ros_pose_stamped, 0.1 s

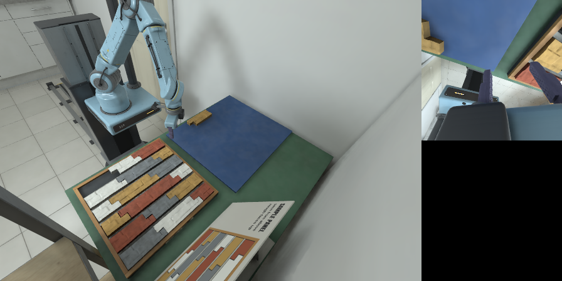R 482 88 82, 0 -1 -100, 61 -79 1, 60. Camera 1012 -289 700, -43 52 -74, 72 69 7
pose: {position: {x: 0.4817, y: 0.0875, z: 0.0821}, orientation: {x: 0.947, y: 0.322, z: -0.002, w: 0.004}}
gripper: {position: 0.0602}

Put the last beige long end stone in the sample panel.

pose: {position: {x: 0.4695, y: 0.1451, z: 0.0821}, orientation: {x: 0.879, y: 0.477, z: 0.000, w: 0.000}}
